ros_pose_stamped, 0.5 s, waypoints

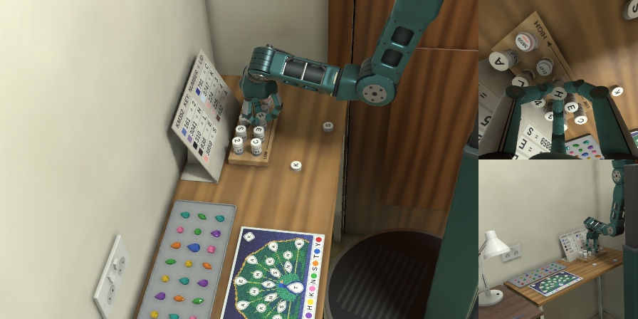R 469 25 71, 0 0 -100, -74 67 0, 20, tips 0 -18 150, 17 10 151, -16 9 151. Base. Camera -205 1067 1258, 40 -55 -74, -86 -51 -9
pose: {position: {x: 0.4687, y: 0.0245, z: 0.0714}, orientation: {x: -0.405, y: 0.914, z: 0.000, w: 0.001}}
gripper: {position: 0.0203}
thumb: {thumb_x: 0.0000, thumb_y: -0.0179, thumb_z: 0.1505}
index: {index_x: 0.0165, index_y: 0.0095, index_z: 0.1509}
middle: {middle_x: -0.0158, middle_y: 0.0091, middle_z: 0.1506}
base: {forward: 0.0000, left: 0.0000, turn_left: 0.000}

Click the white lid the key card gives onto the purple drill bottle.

pose: {position: {x: 0.4689, y: 0.0247, z: 0.0623}, orientation: {x: -0.405, y: 0.914, z: -0.001, w: 0.000}}
gripper: {position: 0.0201}
thumb: {thumb_x: 0.0000, thumb_y: -0.0192, thumb_z: 0.1507}
index: {index_x: 0.0177, index_y: 0.0096, index_z: 0.1510}
middle: {middle_x: -0.0170, middle_y: 0.0092, middle_z: 0.1508}
